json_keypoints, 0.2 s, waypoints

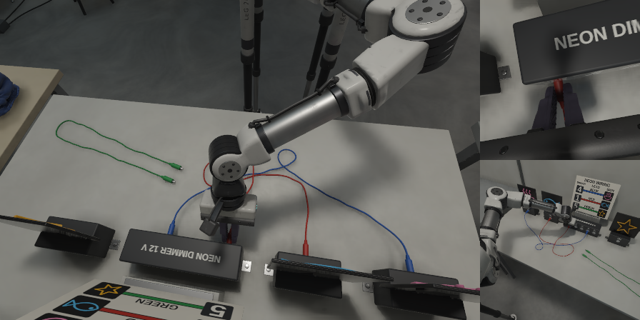R 839 -96 50, 44 1 -90, 2 -100 0, 11. Base. Camera 929 -27 626, -45 -12 -89, -15 99 -5
{"arm": {"points": [785.2, -97.2, 157.0, 838.2, -80.1, 49.6, 838.9, -111.4, 49.5]}, "base": [0.0, 0.0, 0.000]}

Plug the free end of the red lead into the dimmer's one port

{"arm": {"points": [784.3, -97.1, 157.0, 837.1, -70.8, 49.6, 838.3, -120.2, 49.5]}}
